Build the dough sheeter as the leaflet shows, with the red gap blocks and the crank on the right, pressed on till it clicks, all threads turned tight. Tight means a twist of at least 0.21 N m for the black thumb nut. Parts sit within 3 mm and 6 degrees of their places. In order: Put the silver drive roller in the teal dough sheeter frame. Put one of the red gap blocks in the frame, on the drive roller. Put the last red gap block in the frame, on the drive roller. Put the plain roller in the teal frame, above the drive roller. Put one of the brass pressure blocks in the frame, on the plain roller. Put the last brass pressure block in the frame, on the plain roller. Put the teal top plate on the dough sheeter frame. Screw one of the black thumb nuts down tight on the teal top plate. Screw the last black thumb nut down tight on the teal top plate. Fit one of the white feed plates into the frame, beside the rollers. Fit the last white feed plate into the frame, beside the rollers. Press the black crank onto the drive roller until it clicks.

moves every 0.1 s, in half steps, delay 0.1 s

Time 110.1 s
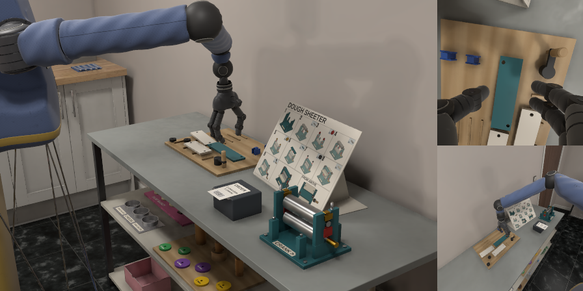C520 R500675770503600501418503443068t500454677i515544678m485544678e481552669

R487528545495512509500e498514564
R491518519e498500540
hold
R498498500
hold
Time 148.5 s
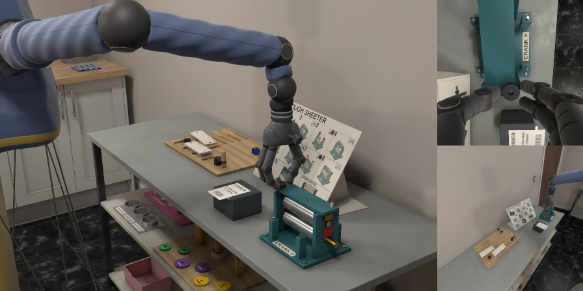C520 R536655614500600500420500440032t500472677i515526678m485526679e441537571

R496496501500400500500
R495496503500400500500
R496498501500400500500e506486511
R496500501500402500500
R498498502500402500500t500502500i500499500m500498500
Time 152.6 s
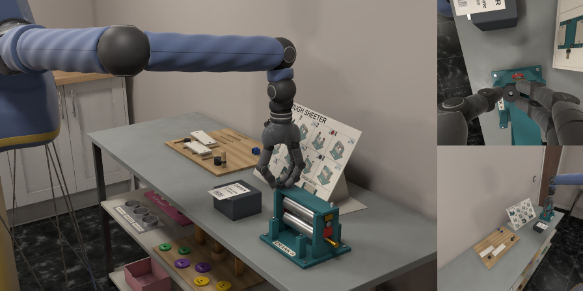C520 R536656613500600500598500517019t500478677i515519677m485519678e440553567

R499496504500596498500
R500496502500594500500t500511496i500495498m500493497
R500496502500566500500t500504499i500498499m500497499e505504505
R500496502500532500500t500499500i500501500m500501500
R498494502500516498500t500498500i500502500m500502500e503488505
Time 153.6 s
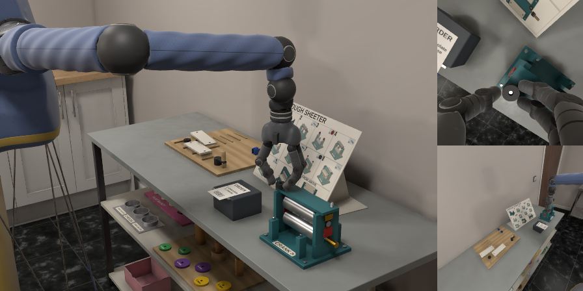C520 R536655614500600500596500473029t500473677i515524677m485525678e440550567

R498496502500402500500e505490507
R498496500500402500500
R498494500500402500500
R498496500500402500500e505492507
R496496499500402500500
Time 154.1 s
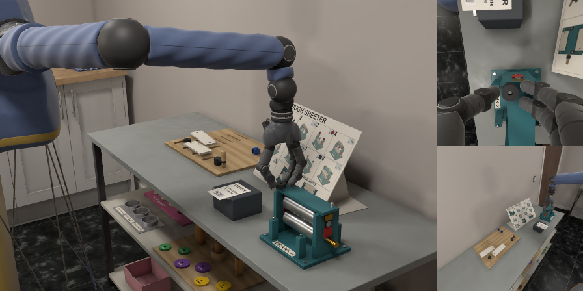C520 R536655613499600501580500559031t500472677i515526678m485526678e440547568

R498496502500402498500
R498496502500402498500e505490507
R498496502500402500500i500501500
R498496502498402500500
R498496502498402500500e508490511
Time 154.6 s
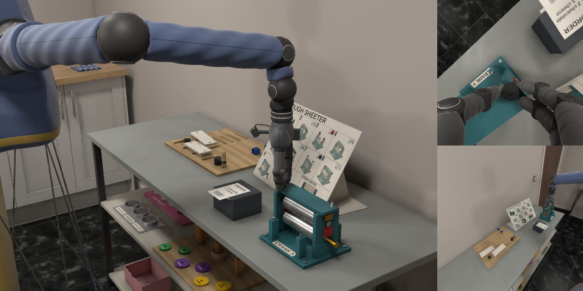C520 R536655613499600500502500600032t500472677i515526678m485526678e440544569

R498496502500402500500
R497496504500404500500
R498496502500408500500
R498494502500410500500
R498496502500406500500
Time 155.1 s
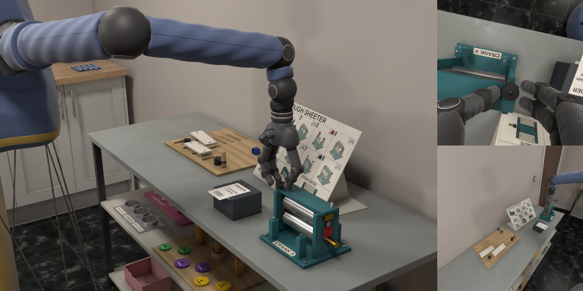C520 R536655613499600500424500565032t500472677i515526678m485526678e441541570

R497498504500402500500e507490509
R497496504500402500500
R498496502500402498500
R496496501500402498500e505486509
R496496501500402500500
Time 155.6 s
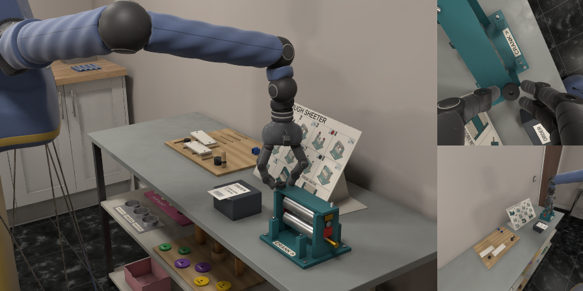C520 R537655613500600500402500482032t500472677i515526678m485526678e441537571

R497494504500402500500
R497498504500404500500
R496500501500402500500e506482513
R496498501500402500500
R496496501500412500500t500506500i500494500m500495500
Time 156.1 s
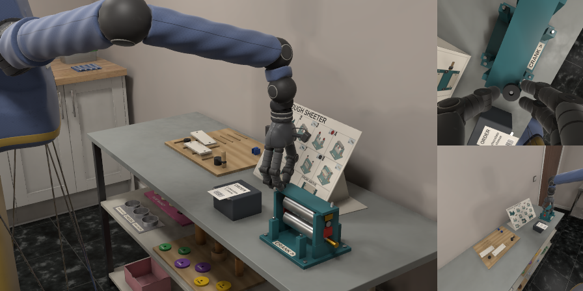C520 R536656614500600500454500411032t500472677i515526678m485526678e441532573

R498496502500452500500
R498498502500490498500t500506500m500495500e504514499
Rt500501500i500494500m500495500
R496496499500504500500i500498500m500495500
Rt500502500m500499500
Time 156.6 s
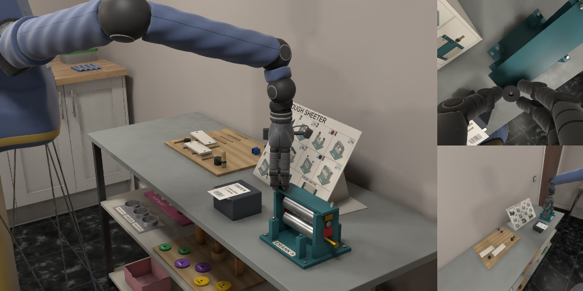C520 R536656614500600500482500402022t500476677i515520679m485521678e441533573

Rt500508498i500497499m500497499
R497496504500510500500t500512496i500493497m500495497
R498498502500546500500t500514494i500490496m500491496
R498498500500582500500t500513495
R498496500500596500500m500490497
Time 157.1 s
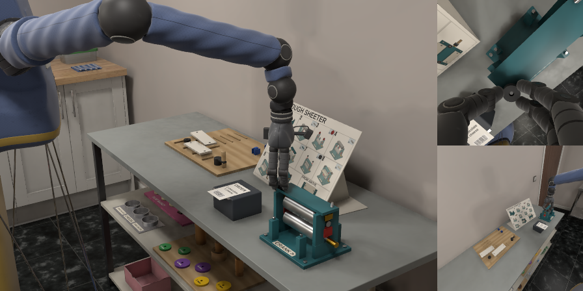C520 R536656614500600500459500409019t500479677i515519678m485520678e441535572

R498496500500598500500i500490497e504520499
R496496501500598500500
R496496501498598500500
R496496501500596500500
R496496501500596500500e508516503
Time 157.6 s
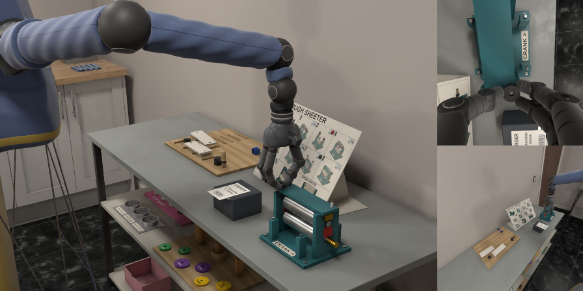C520 R537656613500600500403500476019t500478677i515519678m485520678e441540570

R496496501500598500500
R495496503500598500500
R495496503500598500500e506520501
R497496504500596500500
R497496504500596500500e506514503
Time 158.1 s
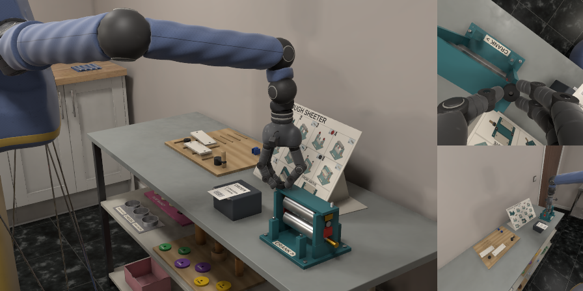C520 R536656613500600500421500561019t500478677i515519678m485519678e441544569

R497496504500596500500
R497496504500598500500
R497496504500598500500e504516501
R497496504500598500500
R497496504500592500500e502510500
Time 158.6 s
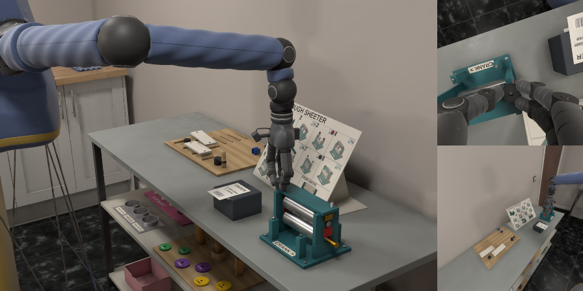C520 R536656613500600500499500600019t500478677i515519678m485519678e440547568

R497496506500582500500e503496505
R497496506500558500500e507488509
R497496504500526500500
hold
R498496502
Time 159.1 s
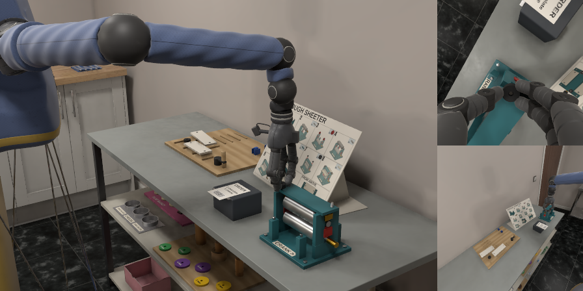C520 R536656613499600500548500588018t500478677i515518678m485519678e441546569

hold
hold
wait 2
R498496502500512500500
R498496502500524500500t500520492i500487495m500487495
R496496501500530500500t500525489i500483493m500483493
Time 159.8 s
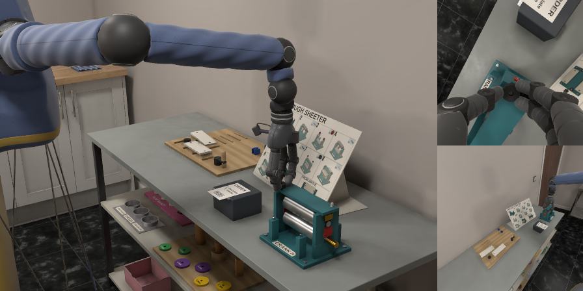C520 R536656613499600500554500584018t500478677i515518678m485519678e441546568

R496496501500532500500t500526489m500483493
R497496504500532500500t500525489i500482492
R497496504498530500500
R497496504498518500500
hold
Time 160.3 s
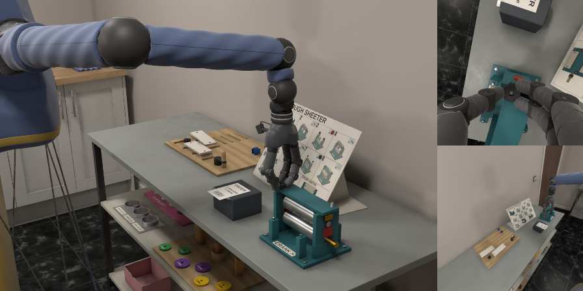C520 R536656613499600500573501568017t500479677i515518678m485518677e441547568

hold
R498494502500516498500
R496494501500530498500
R495496503500536500500e505502505
R497496504500536500500
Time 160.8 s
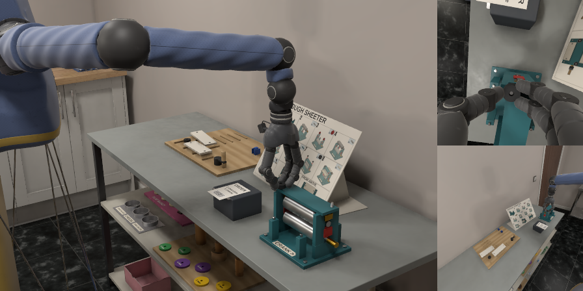C520 R536656613499600500584501554017t500479676i515518678m485519677e440548568

R497494504500538500500e505492507
R497494504500538500500e503486507
R497496504500538500500
R497494504500534500500
R498494502500522500500
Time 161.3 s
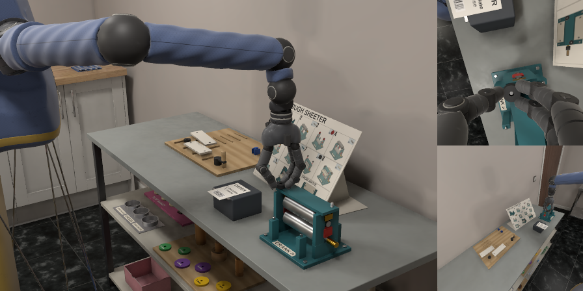C520 R536656613499600500597501524017t500479677i515518678m485519677e440546568

R498496502500510498500
R498496502500500500500
hold
R498496502
hold
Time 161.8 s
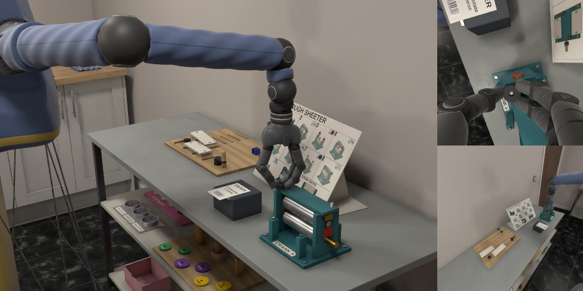C520 R536656613499600500597501523017t500479677i515518678m485519677e440546568

hold
Rt500523490i500483494m500483494
Rt500511496i500492497m500492497
Rt500499500i500500501m500500501
Rt500498500i500501500m500501500
Rt500497500i500503500m500502500
Rt500497499i500504499m500503499
Rt500494500i500509500m500508500
Ri500509500m500509500
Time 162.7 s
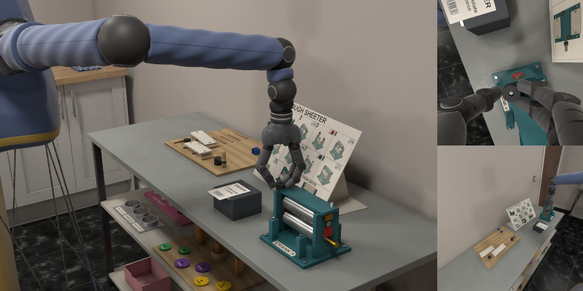C520 R536656613499600500598501522025t500475676i515522678m485522678e440546568

Rm500506500
Ri500502500m500502500
hold
R498482502
R498458502t500501500
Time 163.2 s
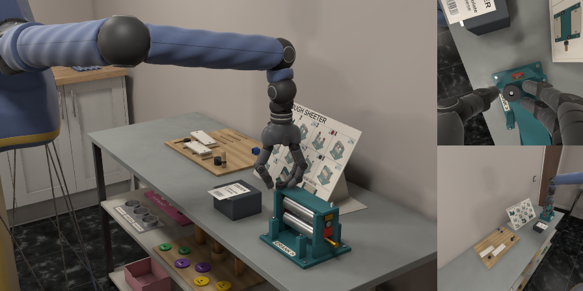C520 R536656613499600500598501522036t500470677i515529678m485529678e440546568

R495434507500498498500t500503499i500499500m500499500e497470504
R490422515498492498500t500508498i500494499m500495499e495450507
R483434532497482493500t500503499i500498500m500499500e493462503
R478464551497472491500t500508498i500494499m500494499e492484497
R472490562496466489500t500498501i500501501m500501501e495498495
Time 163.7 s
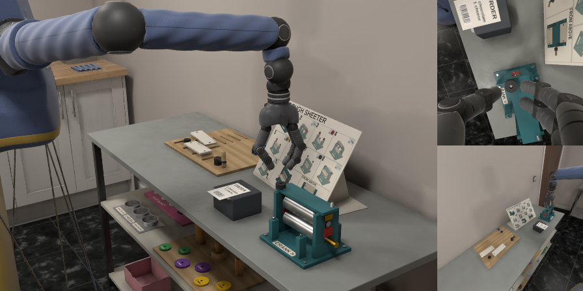C520 R534641618503600499595498531028t500475675i515526678m485526677e437537567

R472500566496464489500t500497501i500500501m500499500e498504498
R472502566496464489500m500501501e498502498
R472502566496464489500e500500500
R470500566496464489500
R470502566496464489500
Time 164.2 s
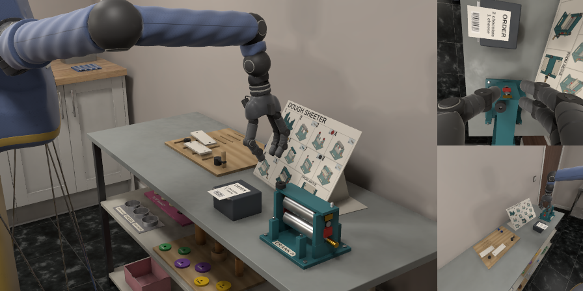C520 R527642635514599497579491560030t500473676i515525678m485526678e436537567

R470504566496464489500
R470506566495464491500
R471504568495464491500
R471504568493464491500
R469506568493462491500
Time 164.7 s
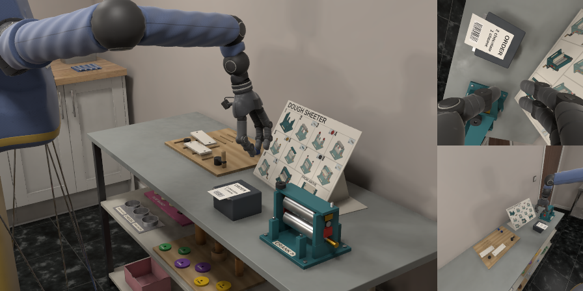C520 R520643653524597498553489584030t500473676i515525678m485526678e439537570

R470506566493462493500
R470506566493464493500e519496521
R471506568495464495500e520492525
R471506570494464497500
R469508570492462497500
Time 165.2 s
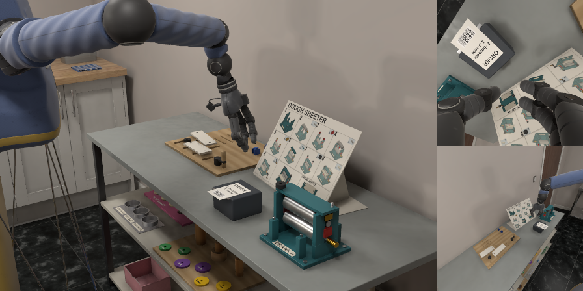C520 R513646670530595501521493597030t500473676i515525679m485526678e446534577

R469508568492462497500
R471508568492462499500e527494535
R471506568494464499500e528490543
R471508570494462499500
R469508568492462499500
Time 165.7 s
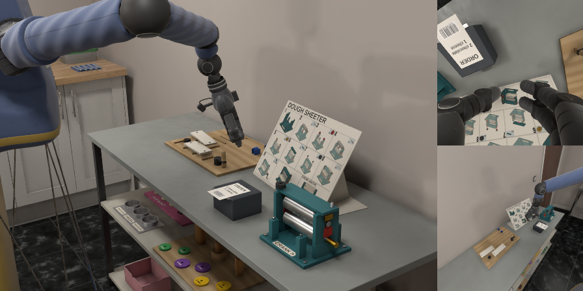C520 R506649689531595504487500599030t500473676i515525679m485526678e454532589

R469508568492462501500
R471508570492462499500e529496549
R471508570494462499500e527494549
R471508570494464499500e527498549
R471510568494464499500e526500553
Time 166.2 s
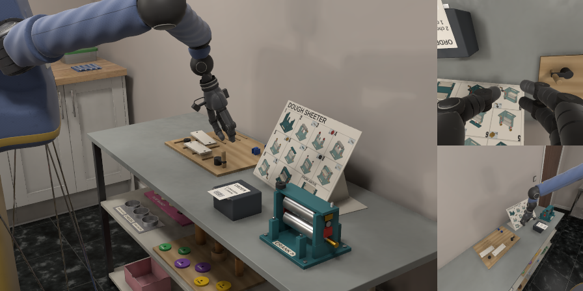C520 R499652707530595508453507588030t500473676i515525679m485526678e462529604

R469512568492462499500
R469508568492462497500
R471508570494462497500
R471510568494462497500e522504554
R471510568494462497500e520500556
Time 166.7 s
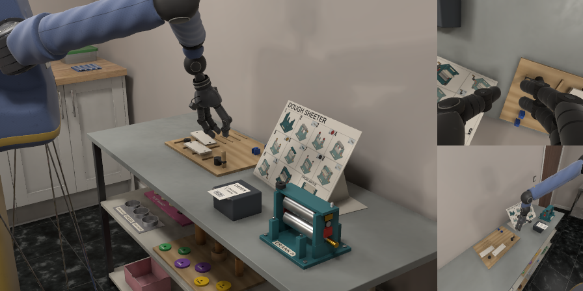C520 R492655726528595511426514566030t500473676i515525678m485526678e469529620

R471510570494462497500e519502558
R471510568494462497500
R471510568495464495500
R471512568495464495500
R469512570492462497500e515502563
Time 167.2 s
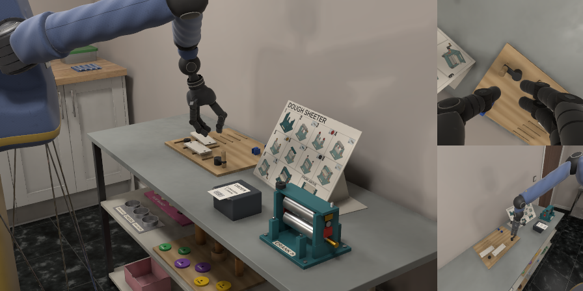C520 R484659746527595515408521532030t500473676i515525679m485526678e474529638

R471510568492462499500e512500567
R471510568492462499500e510502566
R471512568492464501500
R471512568492464501500
R473510569491464503500
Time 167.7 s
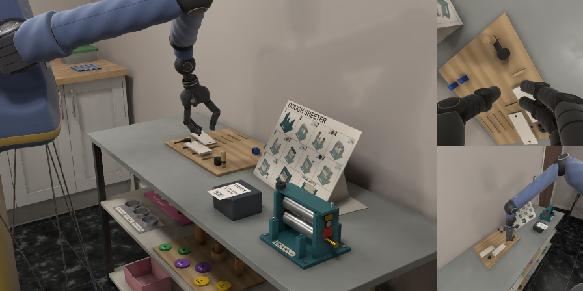C520 R477663762522596516402522501030t500473676i515525679m485526678e477529658

R474512567490464502500e505508574
R472514566490462502500e503506575
R471514568491462503500e499504575
R474512567491464505500
R474512567491464505500
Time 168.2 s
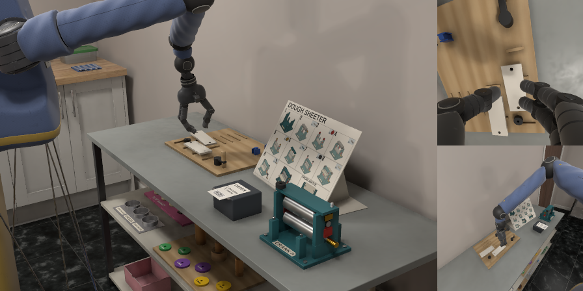C520 R471667780514598513408518465030t500473676i515525679m485526678e477530679

R474514567491464505500
R474516567491464505500
R474516567491464505500e485508585
R472516566491464505500
R472518566491464505500
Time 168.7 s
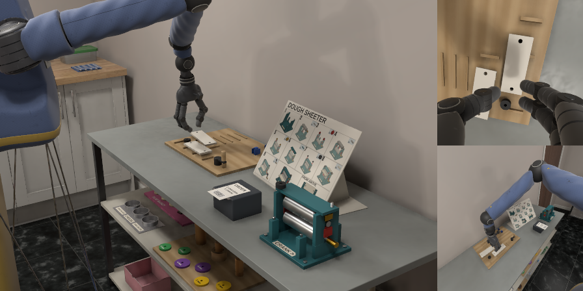C520 R464672798506600507424509435030t500473676i515525679m485526678e473531702

R472522566491464505500
R477522559491468505500
R481522546493474505500
R488516528497484504500
hold
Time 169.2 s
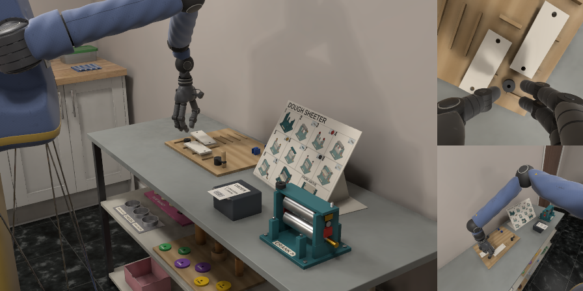C520 R458678813499600500446499416030t500473676i515525679m485526678e468536720

hold
hold
hold
hold
R498500500
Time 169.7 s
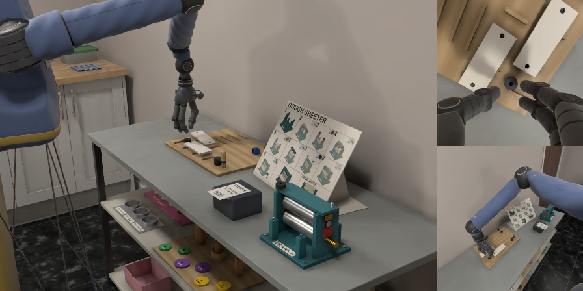C520 R458678813499600500446500416030t500473676i515525678m485526678e468536720

hold
R498500500
hold
hold
R498518502498500498500
R498538502e497524520
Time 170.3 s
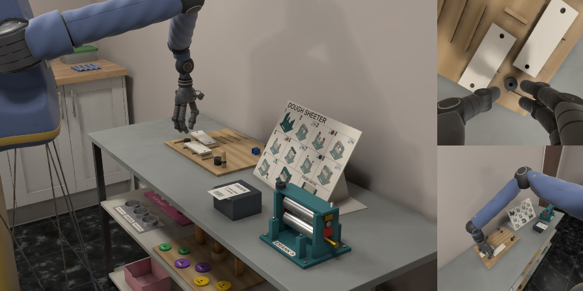C520 R458680813500600500446500416030t500473676i515525679m485526678e468537721

R495546503
R497538504
R498532502
R498524500
R498512500
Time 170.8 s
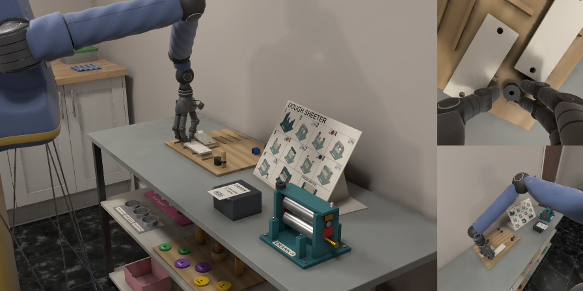C520 R458691813500600499446499416030t500473676i515525678m485526678e468543724

hold
Rt500503500i500495500m500495500
Rt500504500i500494500
R498500502t500504500m500495500
Rt500504501i500494500m500494500
Rt500499500i500494500
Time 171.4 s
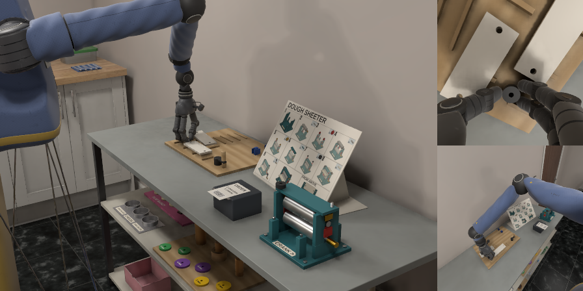C520 R458691813500600499446499416023t500476676i515521678m485522678e468544724

Rt500501500i500499500m500499500
Rt500504498i500497498m500497498
Rt500509497i500496498m500495498
Rt500512496i500493497m500493497
Rt500511497
Rm500493498
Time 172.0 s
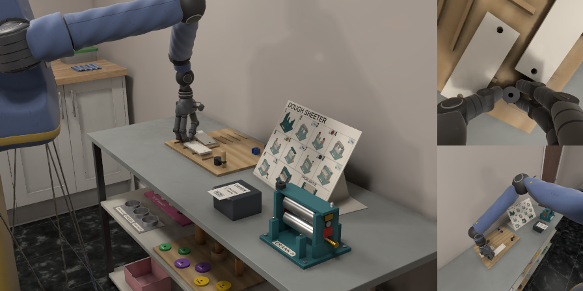C520 R458691813500600500446500416019t500478676i515519678m485520678e468544724

Rt500509497
hold
R496496499
R496480499
R500460498
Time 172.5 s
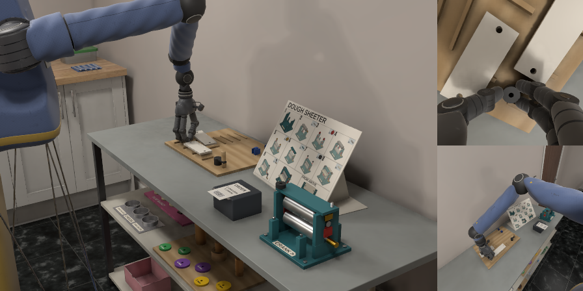C520 R458690813500600499446500416019t500478676i515519678m485520678e468543723

R509438483503500496500
R516428460505500495500
R527440431507500493500e519446414
R538458413509500491500e524458396
R543468403510500489500e524466386
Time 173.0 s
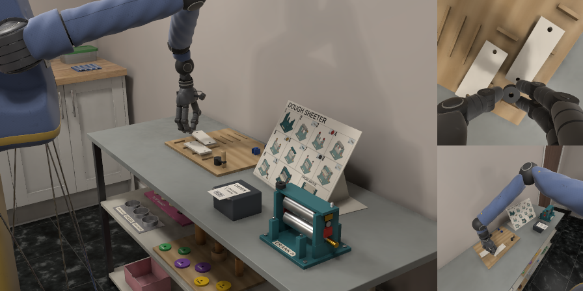C520 R464675800506600505446508416019t500478676i515519678m485520678e472530705

R543474401510498489500e520472386
R544476401508498489500
R543474403506500489500
R543476403504500488500
R541478403504500488500e498478396
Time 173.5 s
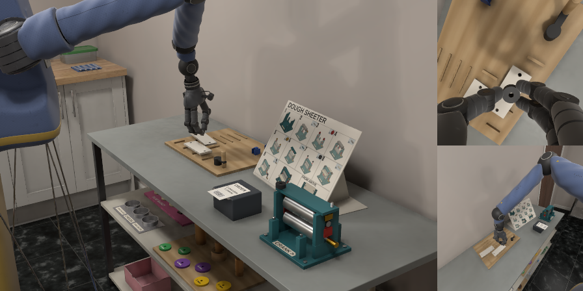C520 R477669773516598513449519416019t500478676i515519678m485520678e475522674

R543478403502500488500
R543476403500500488500
R543478403500500490500e489486401
R543480401498500490500e485484403
R543480403497500491500e482488408
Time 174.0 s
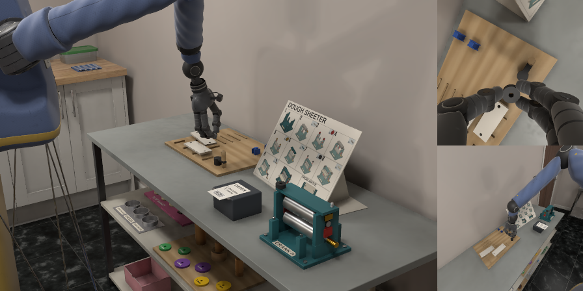C520 R489663747526596514451526417019t500478676i515519678m485520678e472517648

R543480403495500493500e481496402
R543478405493500495500e487534389
R545480406492500497500e488568369
R545482402492500499500e484580370
R546482400492502497500e474554391
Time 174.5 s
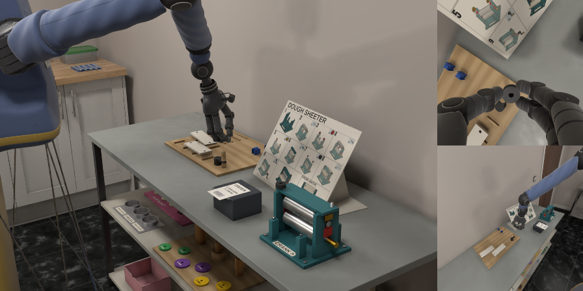C520 R502659720529595510453523415019t500478676i515519678m485520678e467526617

R543482405494502497500e470542406
R543480407492500497500e467540410
R545482404492500497500e464530418
R545482404492500497500e461512425
R545482404494500497500e460506433
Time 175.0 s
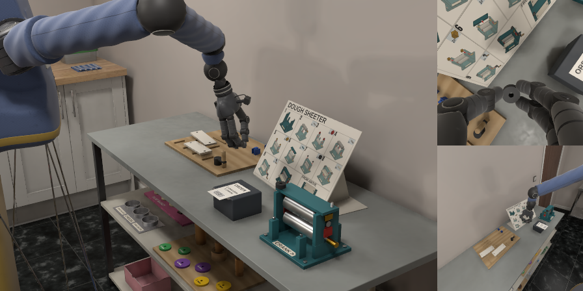C520 R514655694531595505453520414019t500478676i515519678m485520678e457534594

R545482404492500497500e461508437
R543484403
R545484404492502497500e463534438
R545484404492502497500e464538442
R545484404492500499500e467524452
